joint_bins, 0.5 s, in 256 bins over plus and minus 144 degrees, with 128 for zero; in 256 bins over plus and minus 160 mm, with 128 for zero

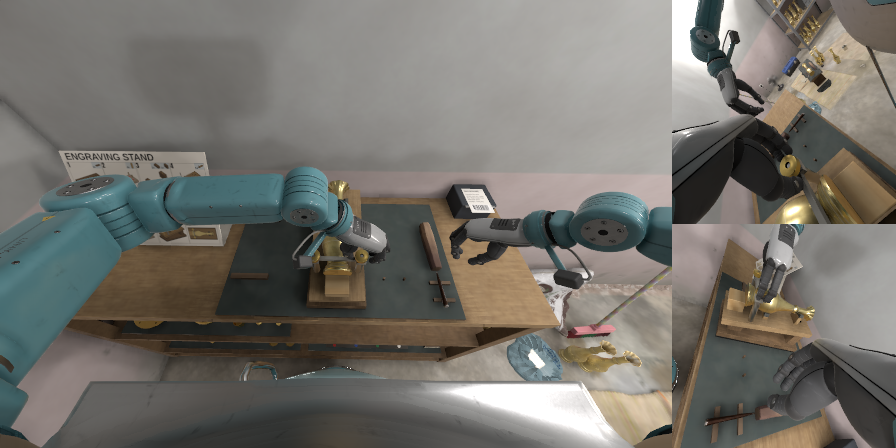R joints 109 84 -128 126 85 -35 -11, 363 -291 202, 0 0 -100, 65 76 0, 16, tips 16 31 124, 24 62 125, 7 62 125. L joints 75 21 -87 112 65 -56 -5, 361 -57 209, 18 1 -98, 5 100 2, 33, tips 15 -23 125, 24 -71 125, 6 -71 126. Torso joints 413. Base. Head 0 52. Camera 112 0 643, 61 0 -79, 0 -100 0

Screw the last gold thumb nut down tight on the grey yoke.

128 128 128 128 128 128 128 43 128 128 128 128 128 128 128 128 128 114 119 131 136 87 95 183 87 128 128 128 128 128 128 128 128 128 128 128 128 128 128 128
